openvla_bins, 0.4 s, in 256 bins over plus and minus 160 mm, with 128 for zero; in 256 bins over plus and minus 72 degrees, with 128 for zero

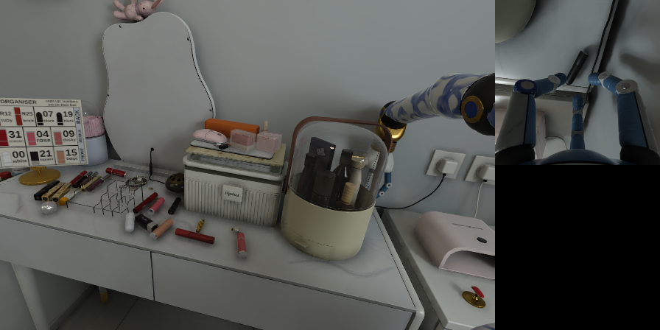R 372 88 803, -13 90 41, 55 -28 79, 39, tips 0 -27 147, 24 13 146, -24 14 146. Base. Camera 419, 9 -92 -39

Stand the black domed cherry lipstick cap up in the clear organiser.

124 150 138 128 125 127 70 128 128 128 128 128 128 128 128 128 128 128 128
